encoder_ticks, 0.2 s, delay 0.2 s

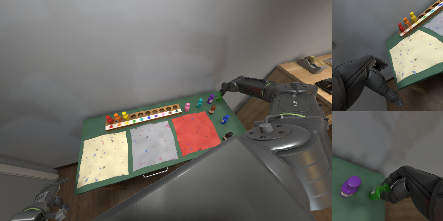R joints 34 73 -67 57 68 -22 38, 449 -656 874, 0 0 -100, 80 -60 0, 16, tips 12 23 105, 20 50 106, 6 52 105, -8 34 50, -17 33 46. L joints -47 44 13 142 21 -58 31, 299 301 938, 0 0 -100, -100 0 0, 81, tips 13 10 103, 18 -89 104, 3 -90 105, -11 -90 102, -24 -88 86. Torso joints 841. Base. Head -28 55. Camera 115 -35 1501, 51 -27 -82, -47 -88 0
2440,2876,1285,2699,2819,1793,2483,16,12,23,105,20,50,106,6,52,105,-8,34,50,-17,33,46,1519,2547,2197,3661,2284,1384,2405,81,13,10,103,18,-89,104,3,-90,105,-11,-90,102,-24,-88,86,841,0,0,2048,1729,2673

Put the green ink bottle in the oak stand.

2456,2946,1303,2793,2806,1739,2511,1,14,37,101,18,42,104,5,46,102,-8,35,48,-17,34,43,1518,2547,2197,3661,2285,1385,2405,81,13,10,103,18,-89,104,3,-90,105,-11,-90,102,-24,-88,86,841,0,0,2048,1728,2673
